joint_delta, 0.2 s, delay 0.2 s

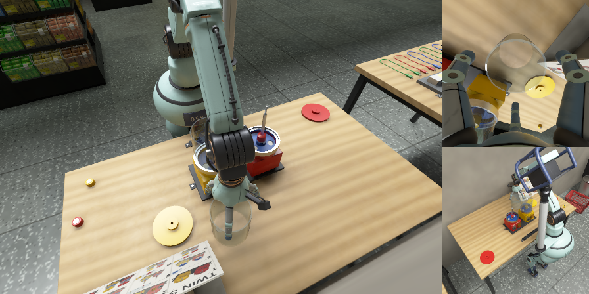R joints 7 39 85 1 48 82, 555 -71 157, 0 0 -100, 0 -100 0, 142, tips 0 -80 146, 69 40 146, -70 40 146. Torso joints 291. Base. Camera 793 -185 718, -61 24 -76, 39 92 -3

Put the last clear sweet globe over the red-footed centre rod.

R500510501500489504500i500500500m500500500 B500500500
